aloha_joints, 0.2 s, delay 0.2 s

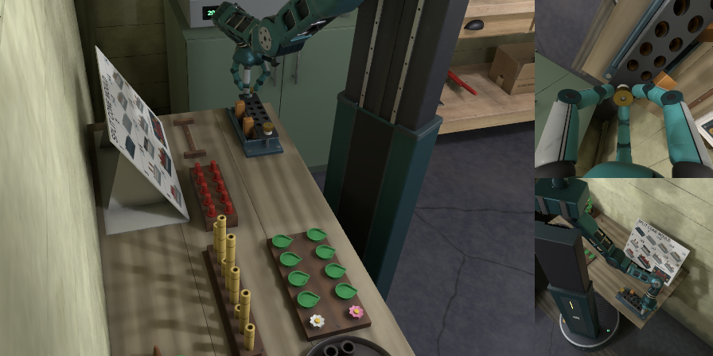R joints 103 37 47 -39 -91 -80, -87 -455 905, 0 0 -100, 93 -36 0, 30, tips 0 -25 151, 20 11 152, -19 11 152. Torso joints 811. Base. Camera 910 544 1741, -57 -51 -64, -70 71 6
[1.797, 0.651, 0.819, -0.682, -1.580, -1.398, 0.20, 0.000, -0.025, 0.151, 0.020, 0.011, 0.152, -0.019, 0.011, 0.152, 0.811, 0.000, 0.000, 0.000]

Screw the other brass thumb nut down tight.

[1.796, 0.567, 0.982, -0.692, -1.477, -1.654, 0.24, 0.000, -0.026, 0.152, 0.022, 0.013, 0.152, -0.023, 0.013, 0.152, 0.811, 0.000, 0.000, 0.001]
